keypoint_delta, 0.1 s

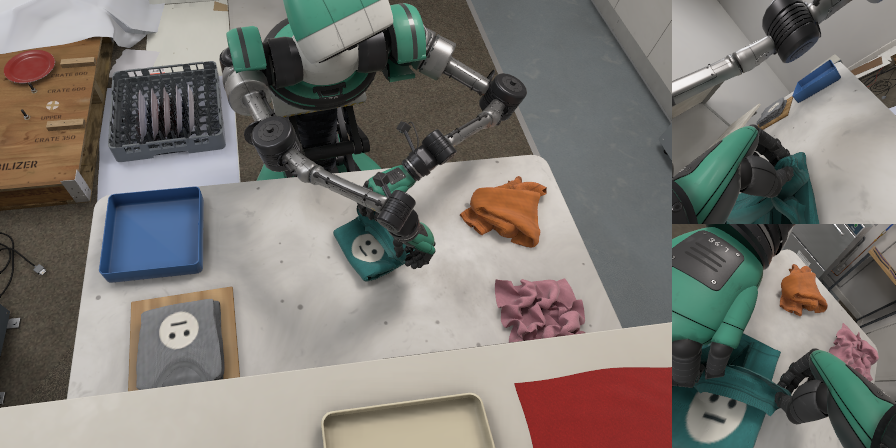R 169 1019 564, -26 96 -9, 91 27 31, 0, tips 15 42 122, 19 57 125, 4 57 124, -12 52 122, -27 54 109. L 94 1019 689, -32 93 -18, 81 37 46, 0, tips 17 -45 122, 23 -58 126, 4 -56 125, -13 -50 122, -28 -52 109. Base. Camera 1093, 1 85 53, 100 -2 0

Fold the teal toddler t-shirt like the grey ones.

R500510501501501499501501499t503526487i500483493m501493497r500500500l500501500 L500509500501501501501501501t502475487i497519492m501509496r500500500l500500500 B500500500
